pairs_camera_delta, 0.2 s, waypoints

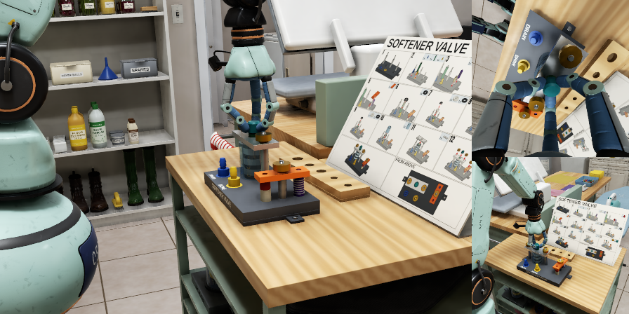R 33 -60 1026, 7 96 26, 95 -14 27, 17, tips 0 -15 144, 16 8 145, -14 9 144. Base. Camera 340, -5 -96 -26

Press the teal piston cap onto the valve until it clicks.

position x=+0 y=+9 z=+2 rotation rx=-0.3 ry=-0.1 rz=+0.4 grip=+7 thumb thumb_x=+0 thumb_y=+26 thumb_z=-17 index index_x=-35 index_y=-20 index_z=-28 middle middle_x=+32 middle_y=-19 middle_z=-27 | base forward=+0 left=+0 turn_left=+0.0
